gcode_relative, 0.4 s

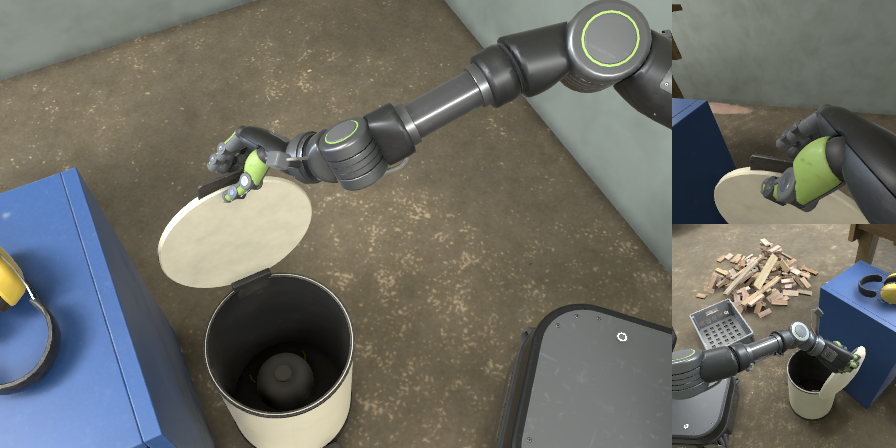R 724 -5 614, 54 49 -68, 66 -75 -1, 36, tips 16 24 113, 25 76 114, 6 77 114, -11 77 111, -28 76 99. Camera 408 420 1341, 18 -48 -86, -94 -34 0

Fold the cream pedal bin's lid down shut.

G91 G1 X-17.2 Y22.6 Z-4.3 A-2.2 B-4.2 C2.2 S33.5
M100 (index) 0.0 -2.5 0.0
